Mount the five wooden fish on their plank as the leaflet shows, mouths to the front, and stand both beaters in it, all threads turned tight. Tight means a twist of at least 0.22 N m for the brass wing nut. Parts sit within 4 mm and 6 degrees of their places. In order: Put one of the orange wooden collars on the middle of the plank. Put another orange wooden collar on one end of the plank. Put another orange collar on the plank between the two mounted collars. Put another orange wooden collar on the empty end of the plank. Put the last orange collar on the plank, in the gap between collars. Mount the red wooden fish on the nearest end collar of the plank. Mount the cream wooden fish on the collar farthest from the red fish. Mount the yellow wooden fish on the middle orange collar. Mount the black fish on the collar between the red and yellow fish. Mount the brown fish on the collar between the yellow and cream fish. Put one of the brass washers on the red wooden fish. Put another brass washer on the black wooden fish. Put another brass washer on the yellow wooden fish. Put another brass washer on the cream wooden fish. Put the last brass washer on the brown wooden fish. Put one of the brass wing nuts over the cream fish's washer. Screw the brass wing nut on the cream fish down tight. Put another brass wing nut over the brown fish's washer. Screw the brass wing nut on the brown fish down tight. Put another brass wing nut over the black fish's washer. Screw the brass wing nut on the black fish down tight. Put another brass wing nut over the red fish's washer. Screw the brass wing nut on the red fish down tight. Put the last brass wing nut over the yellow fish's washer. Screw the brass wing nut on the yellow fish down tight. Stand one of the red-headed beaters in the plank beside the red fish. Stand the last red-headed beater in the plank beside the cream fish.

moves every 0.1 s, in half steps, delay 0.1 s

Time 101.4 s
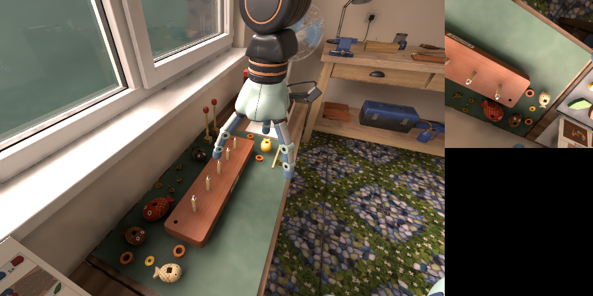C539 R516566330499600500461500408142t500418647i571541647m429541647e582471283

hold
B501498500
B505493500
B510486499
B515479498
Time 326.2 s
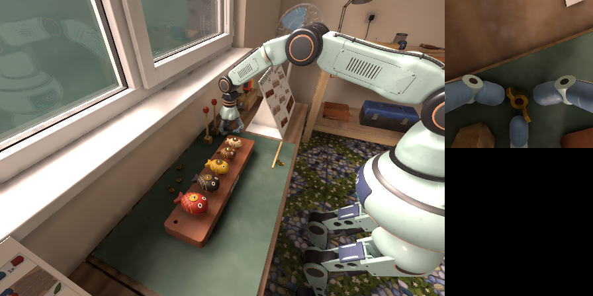C539 R506646461500600499527499404031t500477633i520512633m480512632e562537413

hold
R500502500t500505500i496498500m504498500
hold
Ri496498500
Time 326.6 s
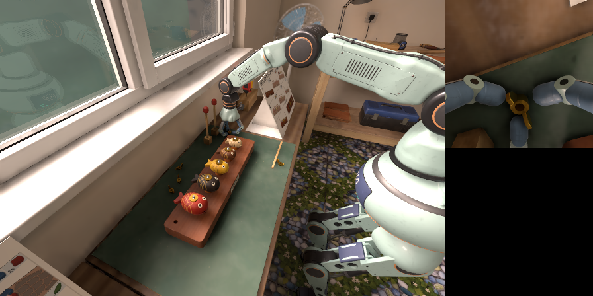C539 R506646461500600500527500404025t500480632i518510632m482511632e562537413

Rt500503500i496498500m504497500
Rt500503500i496498500m504497500
Ri496498500
Rt500503500i496498500m504498500
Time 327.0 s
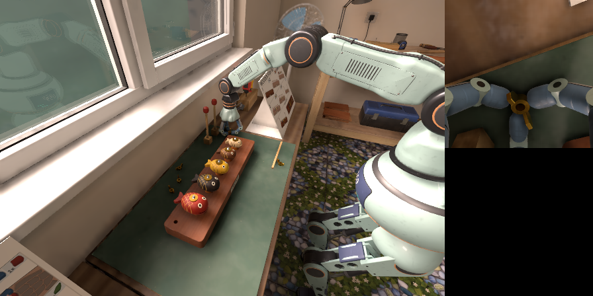C539 R506646461500600500527500404017t500484632i514508632m486508632e562537413

Rt500501500i501500500m504498500
Rt500499500i501500500m504498500
Rm505498500
Rt500500499i499500500m501500500
Rt500503499i496498498m503499498
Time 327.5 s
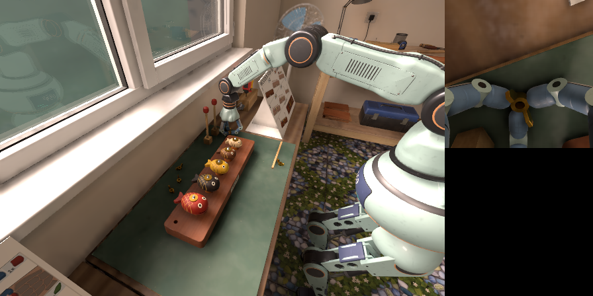C539 R506646461500600500527500404014t500483632i515508633m490506633e562537413

Rt500506498i493496496m505497496
Rt500507497i491495495m507496495
hold
Rt500505497
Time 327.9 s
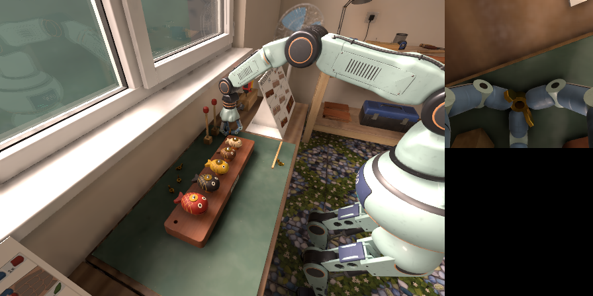C539 R506646461500600500527500404011t500486632i513508632m491505632e562537413

hold
hold
R501476484501504498500
R502450465501512498500
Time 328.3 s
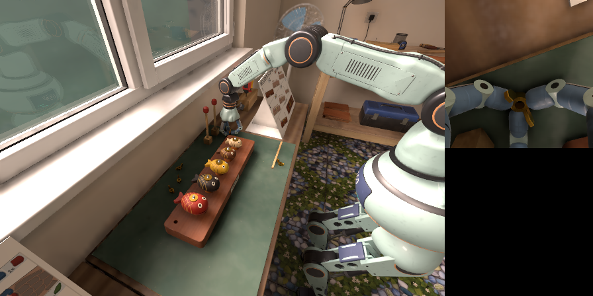C539 R506645460500600500525500403011t500486632i513508632m491505632e562534412

R506434437501524498500
R510428413501532498500
R510428398502536497500
R509434396501538496500
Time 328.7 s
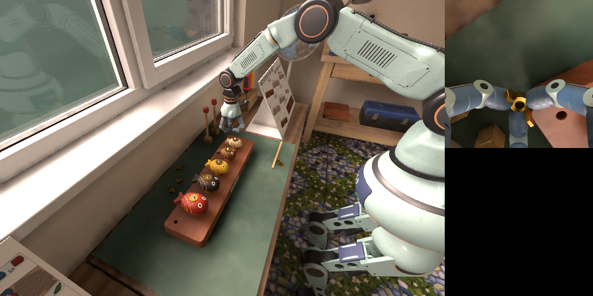C539 R508629442501600502503502400011t500486632i513508632m491505632e563513401

R509438396501538496500
R510444398501536496500
R508462419499526497500
R505484446498516499500
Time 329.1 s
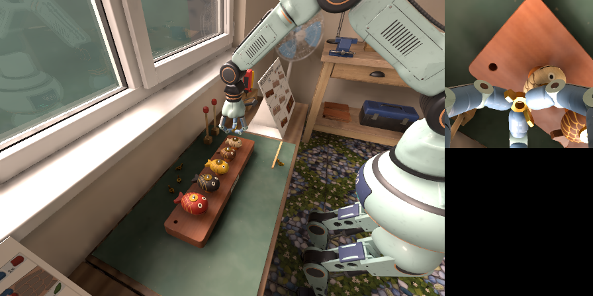C539 R510618421503600502479503402011t500486632i513508632m491505632e566498389

R501496474498508499500
R500500493
hold
R500500500
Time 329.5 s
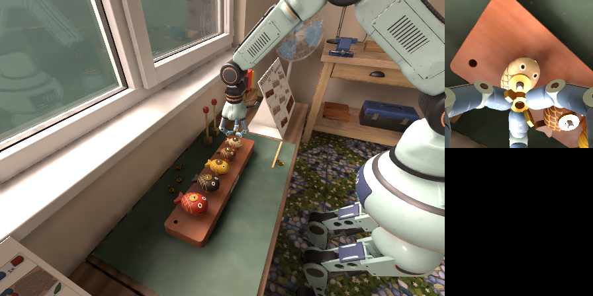C539 R511618418503600501475502403011t500486632i513508632m491505632e566497388

hold
hold
R500504500i492495494m506498496
R500508500
R500514500
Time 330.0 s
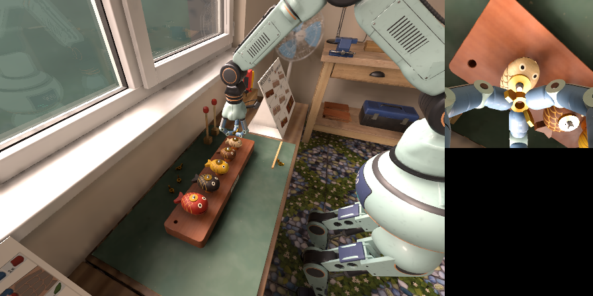C539 R510619418503600501475502403011t500486632i513508632m491506632e566498388

R500518500
R500518500
R500514500
R500510500
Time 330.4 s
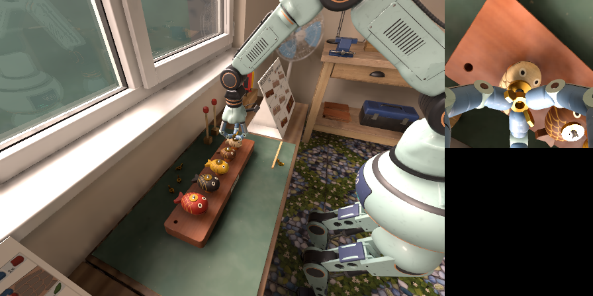C539 R510622418503600501475502403011t500486632i513508632m491506632e565500389

R500506500500504500500
R500502500500528500500
R499500502502556501500
R501500503503582499500m504497497
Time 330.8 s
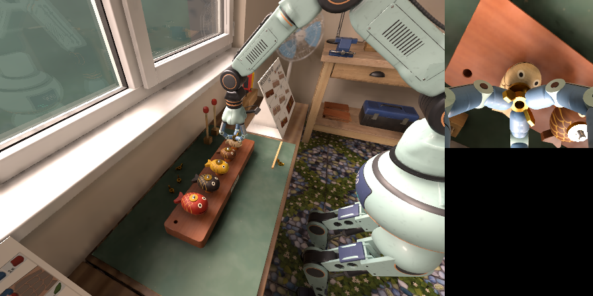C539 R510623418503600501455502411011t500486632i514507632m491506631e564500389

R501502503501600498500
R501502503500608500500
R503500502500610500500
R503500502500610500500
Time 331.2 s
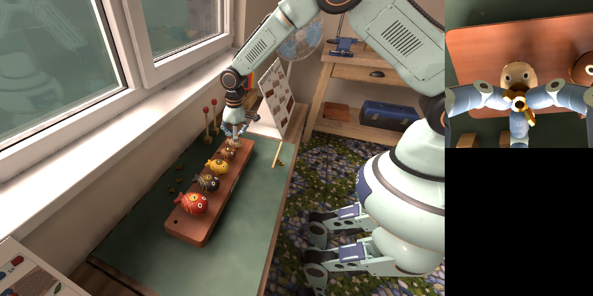C539 R511623418503600498405502469011t500486632i514507632m491506631e565501390

R502502501500610500500
R503502499502608501500
R503500499503598499500
R503500499500580500500
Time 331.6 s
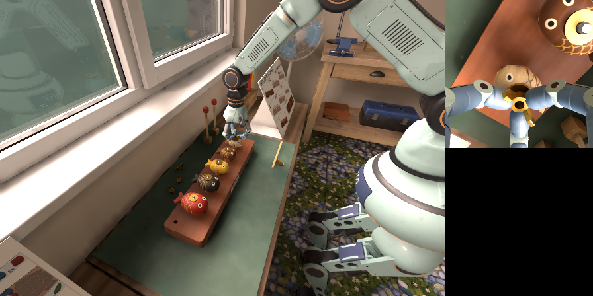C539 R511623419501600497411502546011t500486632i513508632m491506631e566500390

R501500498500562500500
R500500500500534500500
hold
hold
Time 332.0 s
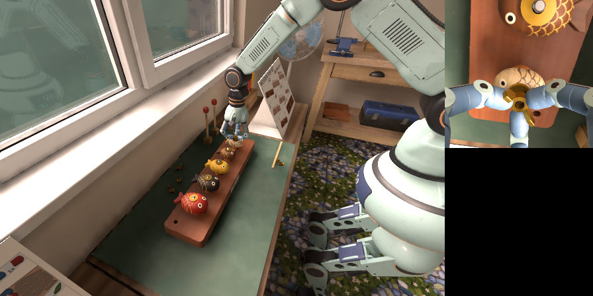C539 R512623419499600496429502570011t500486632i513508632m491506631e566500391

Rt500504497i494497496m503498498
Rt500501499i498499499m501499500
Rt500499500i501500500m499501500
Rt500497500i503502500m497502500
Rt500495500i504503500m495503500
Rt500483501i515509501m482510500
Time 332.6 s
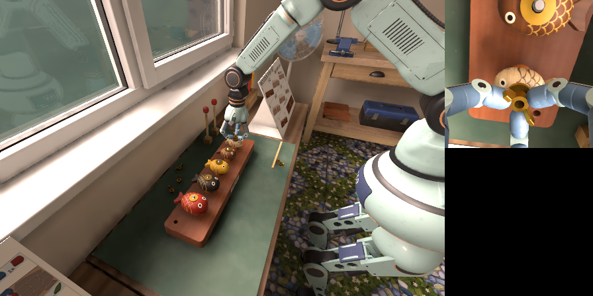C539 R512623419499600496428502570017t500483632i516509632m488507632e566500391

Rt500476506i516509505m481511505
Rt500482504i513507505m484509505
Rt500494502
Rt500502500i502501501m497502502
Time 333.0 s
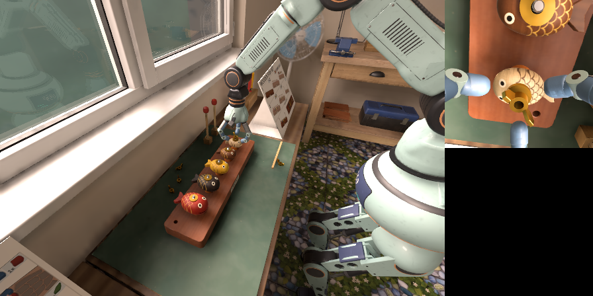C539 R511623419499600496428502570056t500461636i531517637m470517636e566500391

hold
hold
R500498500
R500490500t500499501
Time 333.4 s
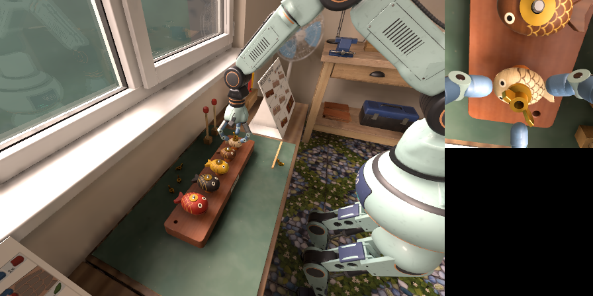C539 R511623419499600496428502570055t500465636i531518637m469518637e566499391

R500484500
R498478499500496500500
R498474499501490498500
R494472498503478499500
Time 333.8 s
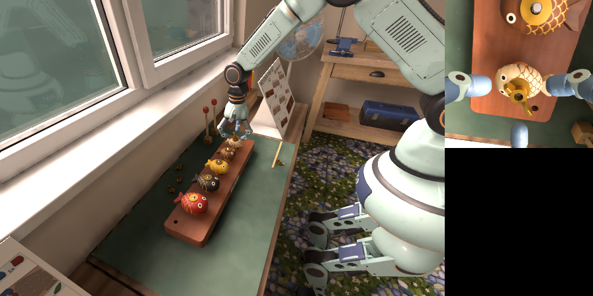C539 R511618418500600497426502567056t500464637i531518637m469518637e567497389

R489476498503468499500
R489484498503466499500
R491490499503468499500
R493494500502476501500
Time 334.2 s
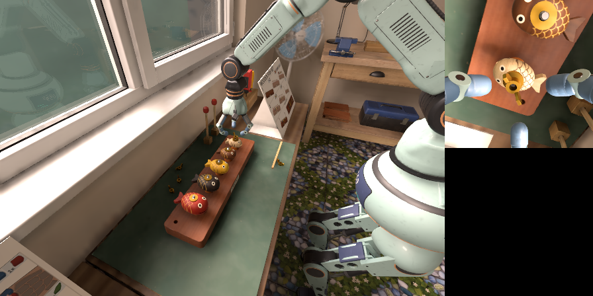C539 R509614418501600499412501547056t500464637i531518637m469518637e568496388

R494498498502482501500
hold
hold
hold
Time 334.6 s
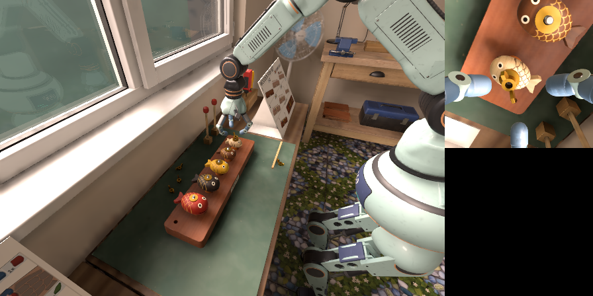C539 R508614418500600500408500540056t500464637i531518637m469518637e568496387

R499500509t500494507i506504508m494503508
R495500518
R493506522t500496506i505503507
R492512519t500499502
